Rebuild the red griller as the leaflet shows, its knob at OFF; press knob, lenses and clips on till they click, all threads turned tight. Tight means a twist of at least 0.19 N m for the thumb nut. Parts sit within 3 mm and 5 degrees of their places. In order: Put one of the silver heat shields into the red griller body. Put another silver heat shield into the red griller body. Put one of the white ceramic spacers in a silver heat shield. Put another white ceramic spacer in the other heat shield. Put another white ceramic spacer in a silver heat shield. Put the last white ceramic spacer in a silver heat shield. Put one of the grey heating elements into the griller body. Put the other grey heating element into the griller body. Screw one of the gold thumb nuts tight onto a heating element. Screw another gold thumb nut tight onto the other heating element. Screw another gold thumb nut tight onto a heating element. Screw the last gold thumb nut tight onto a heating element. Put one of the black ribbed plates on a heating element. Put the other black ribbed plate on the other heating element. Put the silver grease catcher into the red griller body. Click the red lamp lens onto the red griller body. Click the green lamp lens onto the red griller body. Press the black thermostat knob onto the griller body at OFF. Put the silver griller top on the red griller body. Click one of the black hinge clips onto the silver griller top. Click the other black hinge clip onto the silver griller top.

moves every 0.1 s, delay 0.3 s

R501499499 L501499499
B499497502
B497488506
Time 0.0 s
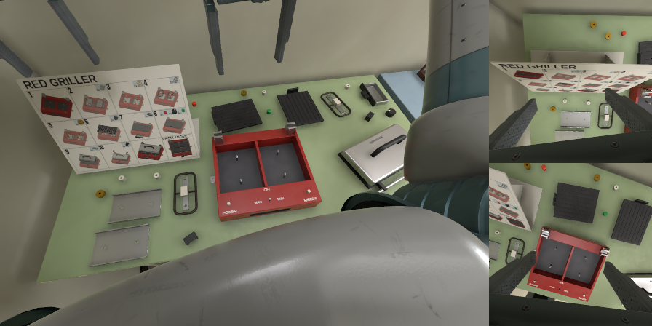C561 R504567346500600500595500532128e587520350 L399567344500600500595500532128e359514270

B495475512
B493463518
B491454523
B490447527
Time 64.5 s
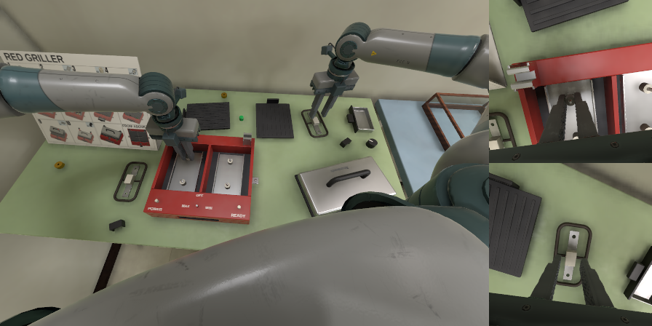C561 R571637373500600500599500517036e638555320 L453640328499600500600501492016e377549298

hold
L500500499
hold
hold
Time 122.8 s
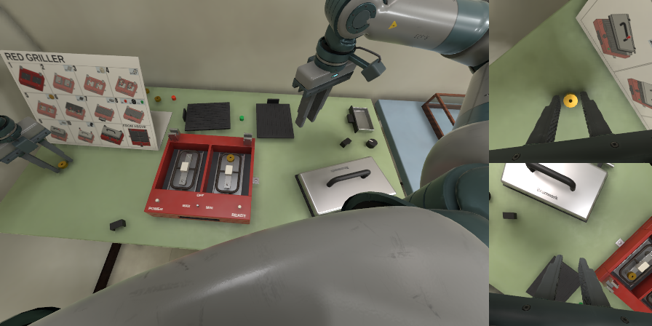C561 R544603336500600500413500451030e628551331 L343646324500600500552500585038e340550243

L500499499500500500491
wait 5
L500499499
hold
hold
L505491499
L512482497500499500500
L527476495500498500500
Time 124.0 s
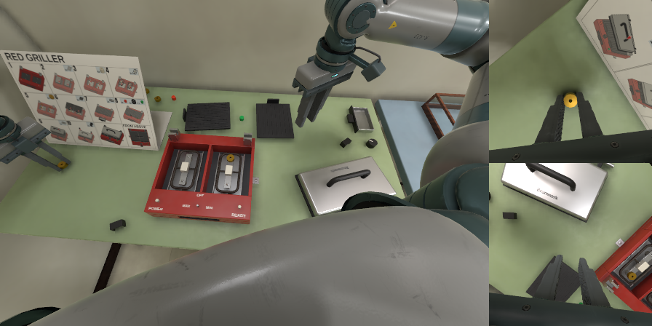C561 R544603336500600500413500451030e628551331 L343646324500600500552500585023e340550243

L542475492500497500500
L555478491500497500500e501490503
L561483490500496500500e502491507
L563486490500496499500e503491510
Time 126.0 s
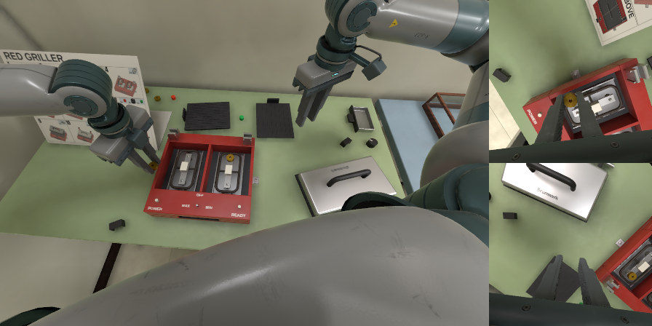C561 R544603336500600500413500451030e627551331 L438620308499600500534500594023e358537278

L512528496
L503526498
L500520498
L499511499
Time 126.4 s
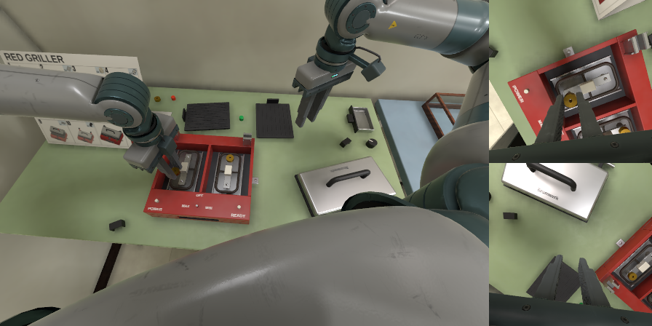C561 R544603336500600500413499451030e627551331 L451626306500600500531500595023e369539291

L500504499
hold
hold
hold
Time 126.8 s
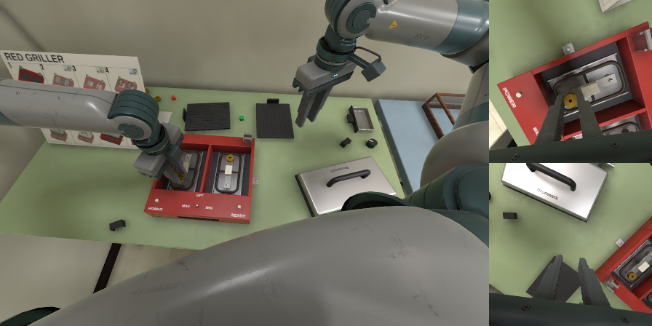C561 R544603336500600500413499451030e628550331 L451633306500600500531500595023e370545292

hold
hold
L499499499
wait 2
L499500498
L499500497
L499501496
L499502496
L499503497
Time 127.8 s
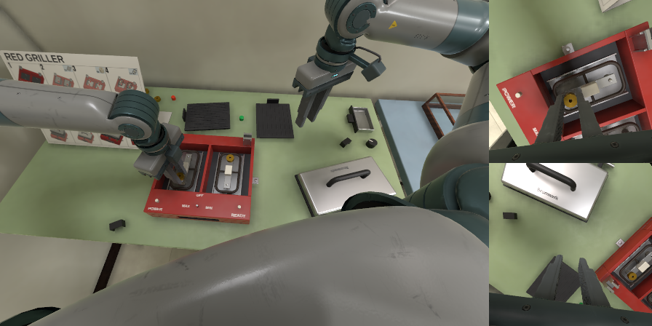C561 R544603336500600500413499451030e627550331 L451633306500600500531500595023e370546292

L499504497
L499504498
L500505498
L500504499
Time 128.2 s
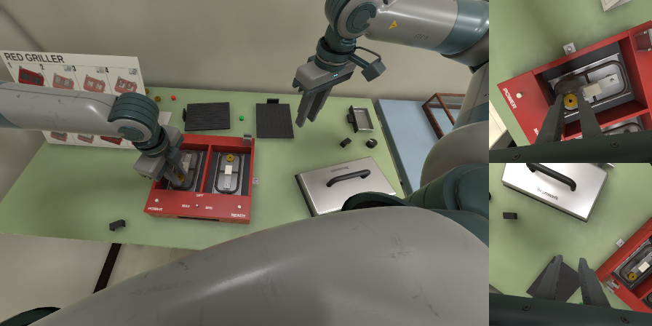C561 R544603336500600500413499451030e627551331 L451634305500600500531500595023e370546292

L500499499
hold
hold
hold
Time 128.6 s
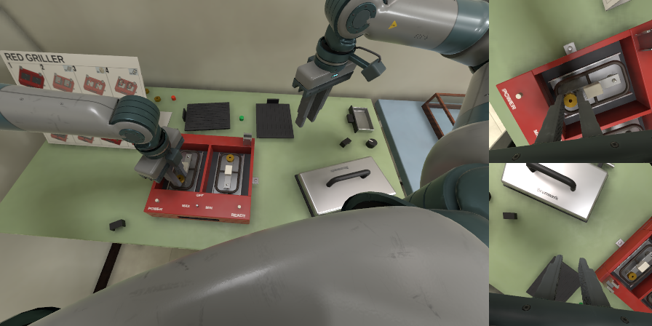C561 R544603336499600500413499451030e627551332 L451635305500600500531500595023e370548292

hold
hold
hold
L499500499
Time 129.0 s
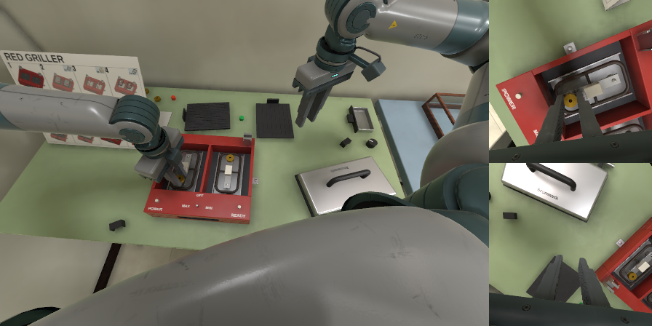C561 R544603336500600500413499451030e627551331 L451635305500600500531500595023e370547292

L500501499
L500502499
L500503499
L500503499
L500502499
L500502499
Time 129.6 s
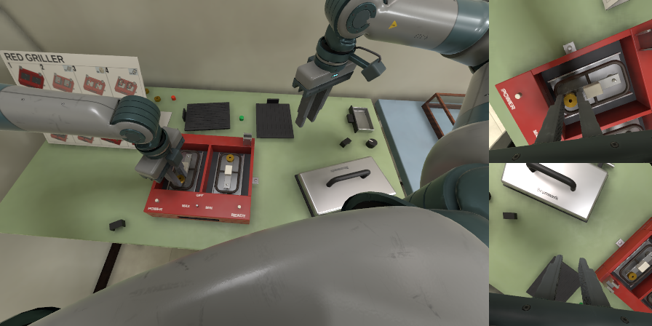C561 R544603336500600500413499451030e627551331 L451635305500600500531500595023e370548292

hold
hold
L500502499500521500500
L500502499500543500500
L500502499500558500500e504491503
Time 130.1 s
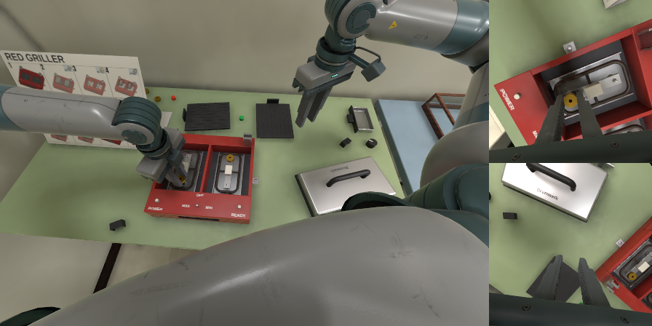C561 R544603336500600500413499451030e627551331 L451636305500600500531500595023e370548292

L500502499500561500500
L500502499500562500500
L500501499501562500500e503490502
L500501499501562500500
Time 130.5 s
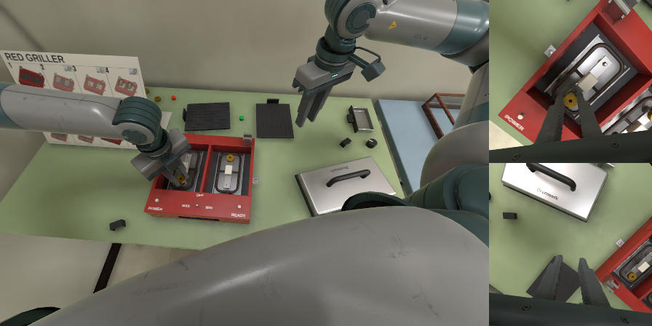C561 R544603336500600500413500451030e627551332 L451636305500600500574500567023e371547293

L500501499500562500500
L500501499500563500500e505489503
L500501499500563500500
L500501499501562500500
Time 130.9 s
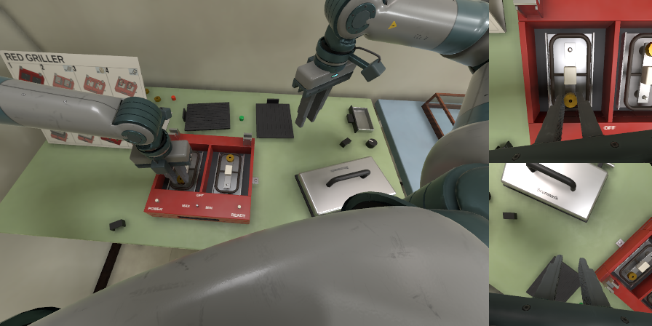C561 R544603336500600500413499451030e627551331 L451636305500600500600500496023e372542294

L500501499501562500500
L500501499500562500500e505491503
L500501499500563500500
L500501499500563500500
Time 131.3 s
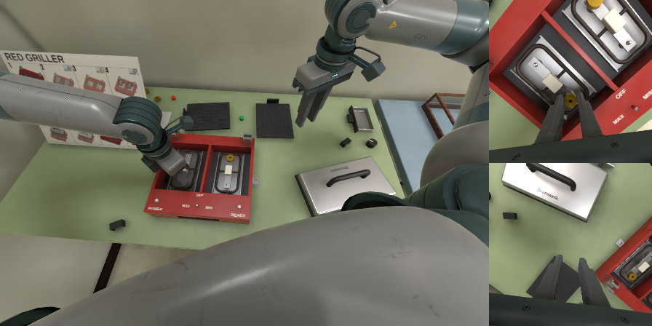C561 R544603336500600500413499451030e627551331 L451636305500600500568500427023e373538294

L500501499501562500500e505490502
L500501499501562500500
L500501499500562500500
L500501499500563500500
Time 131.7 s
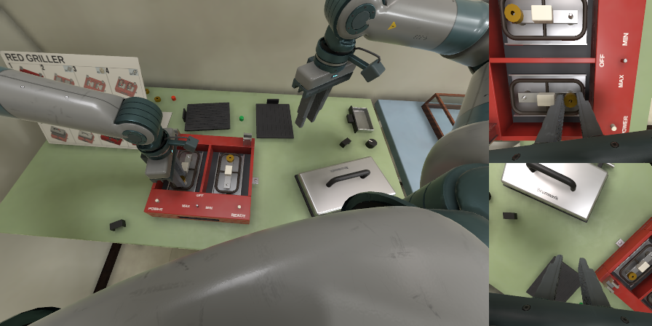C561 R544603336500600500413499451030e627551331 L451636305500600500497500400023e374535295

L500501499500562500500e506490503
L500501499501562500500
L500501499501562500500
L500501499500563500500
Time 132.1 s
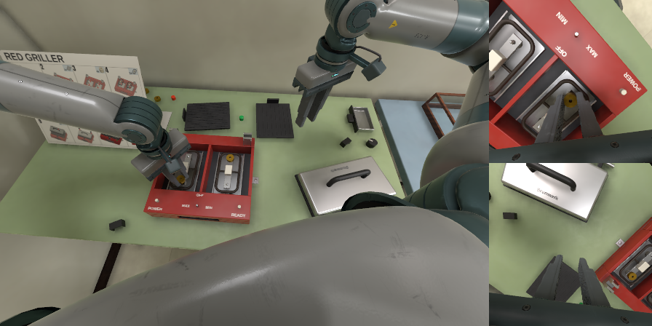C561 R544603336500600500413499451030e627550331 L451636305500600500428500431023e376531296

L500501499500563500500e505490502
L500501499500562500500
L500501499500562500500
L500501499500562500500
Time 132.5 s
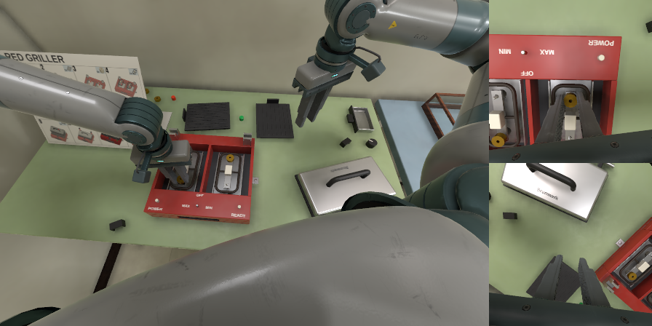C561 R544603336500600500413499451030e627551331 L451636305499600500400499502023e378527297

L500501499500559500500e506491502
L500501499500541500500
hold
hold
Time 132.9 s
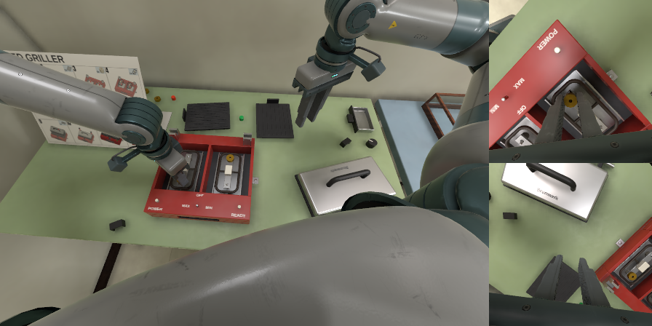C561 R544603336500600500413499451030e627551331 L451636305500600500430500571023e380524297

hold
hold
L500499499
hold
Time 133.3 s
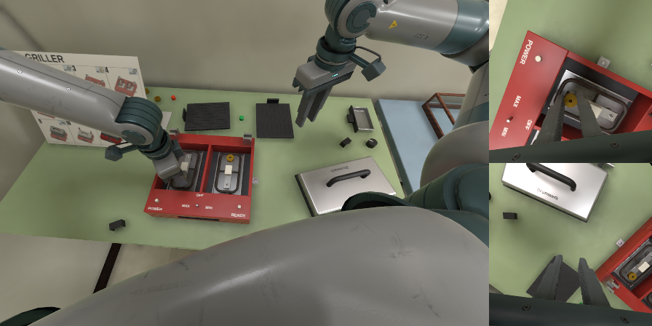C561 R544603336500600500413499451030e627550331 L451636305499600500451500587023e381521297

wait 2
L500499499500500500510
L500499499500500500507
hold
L499500499
L499500499500492500500
L499501499500471500500
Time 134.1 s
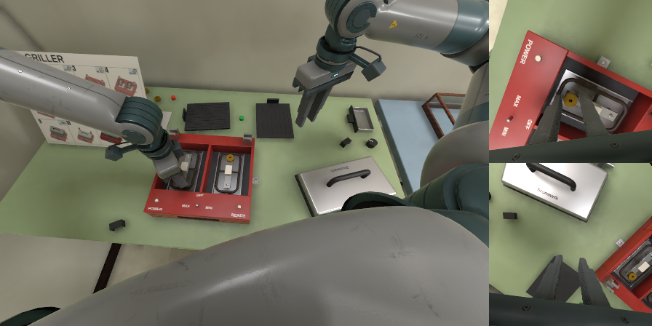C561 R544603336500600500413499451030e627550331 L451636305500600500451500587030e381521297

L500501499500451500500
L500500499501440500500
L500500498501437500500
L500500498500436500500e495510499
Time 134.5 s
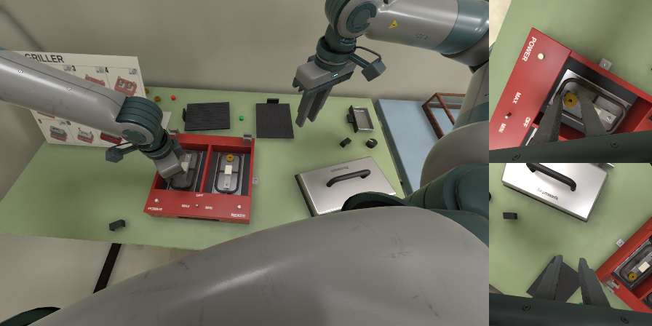C561 R544603336499600500413499451030e627550331 L451636305499600500445500584030e381522297

L499499498500435499500
L499499499500435500500
L499500499500436500500
L500500499500436500500e496510499
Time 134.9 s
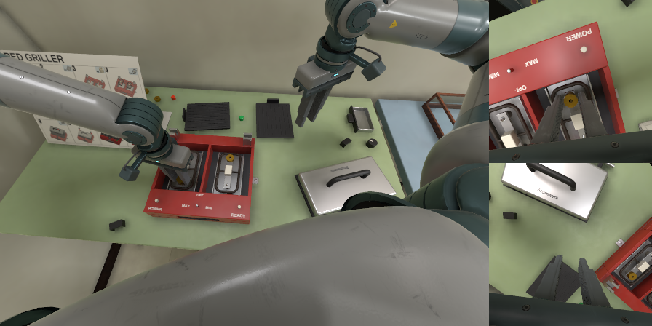C561 R544603336500600500413499451030e627550331 L452636305499600500401499515030e379526297

L500500499500436500500
L500499499500436500500
L499499499500436500500
L499500498500435500500
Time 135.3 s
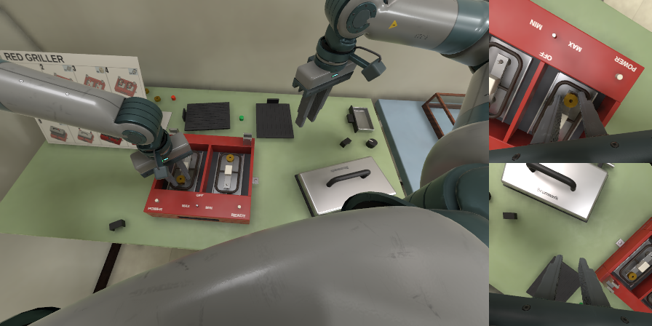C561 R544603336500600500413499451030e627550331 L451636305500600500421500439030e376530296

L499500498500435500500e495510498
L500499499500436500500
L500499499500436500500
L500500499500436500500
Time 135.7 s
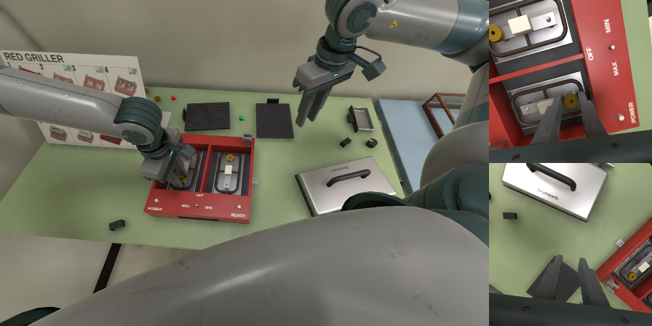C561 R544603336499600500413499451030e627550331 L451636305500600500490500400030e374534295

L499500499500436500500e496509498
L499499499500436500500
L499499499500435500500
L500499498500435500500
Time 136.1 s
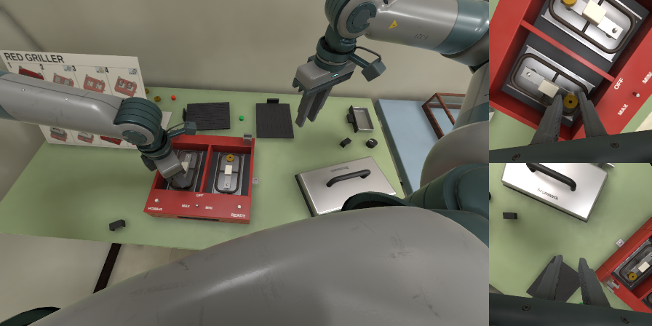C561 R544603336499600500413499451030e627550331 L451636305500600500566500425030e373538294

L500500499500436500500e496512498
L499500498500436500500
L499499499500436500500
L500500498500436500500e497511498
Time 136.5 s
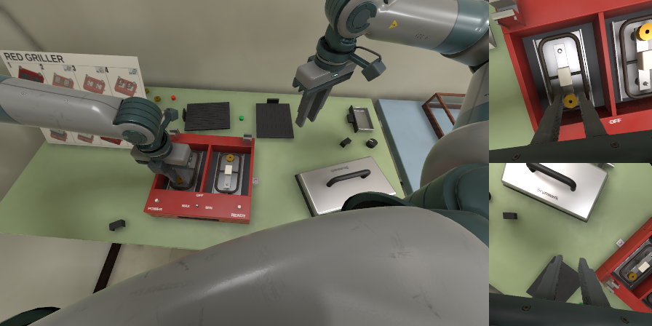C561 R544603336499600500413499451030e627550331 L451636305500600500599500486030e372542294

L500499499500444500500
L500500499501465500500
hold
hold
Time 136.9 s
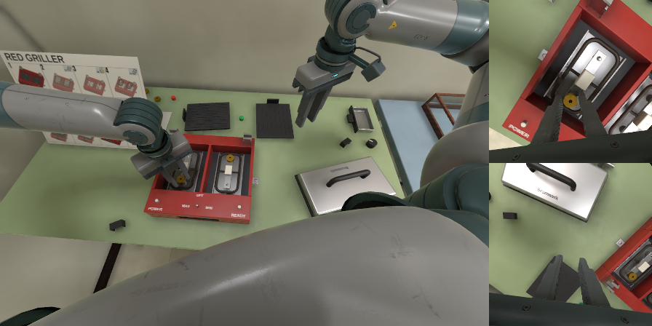C561 R544603336500600500413499451030e627551331 L451636305499600500572501570030e371546293

L499499499500499499485
hold
L500499499500500500500
hold
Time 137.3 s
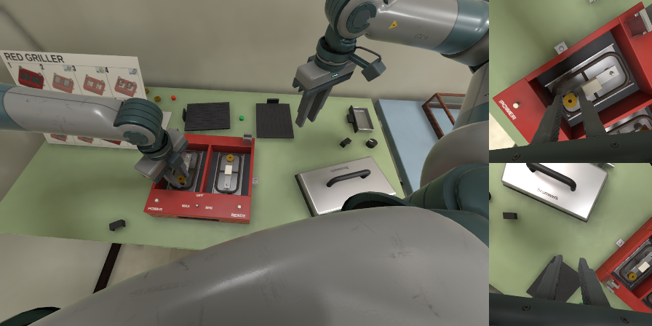C561 R544603336500600500413499451030e627550331 L452636305499600500547500588030e371548293

L500499499500509500500
L500499499500530500500
L500499499500550500500e502490502
L500499499501561500500
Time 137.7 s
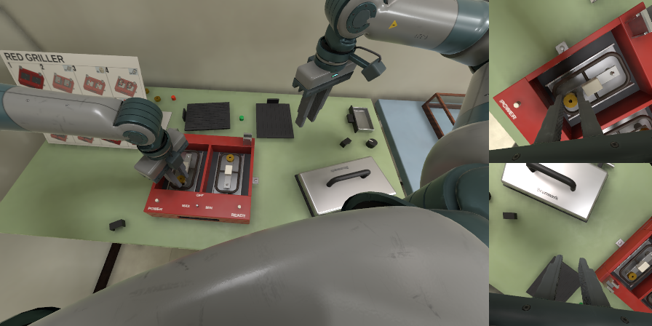C561 R544603336500600500413499451030e627550331 L452636305500600500547500588024e371548293

L500499499500564500500
L500499499500565500500e502487502
L500499499500566500500
L500499499501566500500
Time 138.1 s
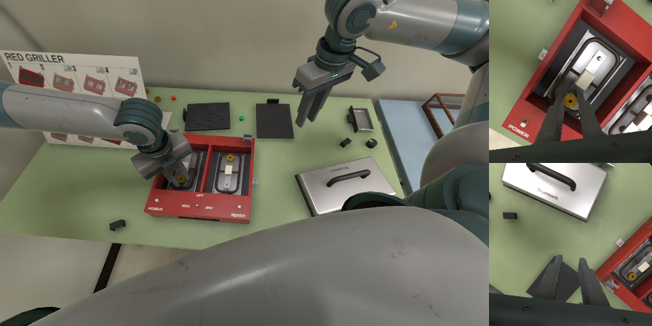C561 R544603336500600500413499451030e627551331 L451637305500600500584500554024e371545293

L500499499501565500500
L500499499500565500500e503487502
L500499499500565500500
L500499499500565500500
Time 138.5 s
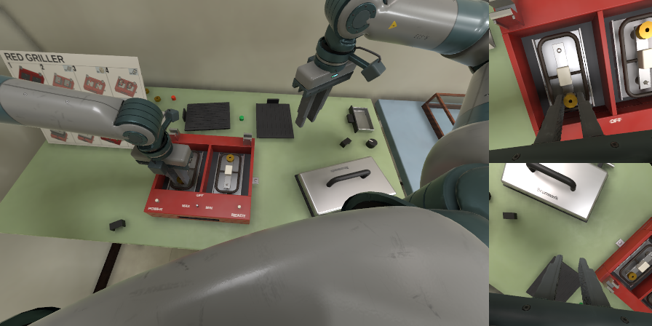C561 R544603336500600500413499451030e627551331 L451636305500600500597500475024e372541294

L500499499500565500500
L500499499500565500500e504489502
L500499499501566500500
L500499499501566500500
